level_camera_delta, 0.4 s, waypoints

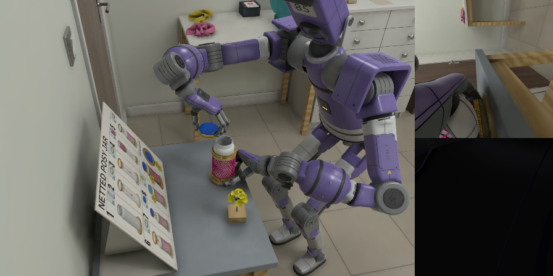R 1 628 879, -1 100 0, 99 1 -15, 56, tips 15 13 124, 21 83 125, 4 83 125, -12 77 122. L 55 799 854, -84 53 -11, 18 8 -98, 72, tips 4 -4 123, 14 -91 124, 3 -90 125, -12 -89 122. Camera 1588, 0 60 80, 100 0 0

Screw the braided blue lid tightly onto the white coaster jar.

R541496477501468500486t501525496i499484498m501490498r500500500 L499519499498502495485t511497501i507503502m501503500r500500500
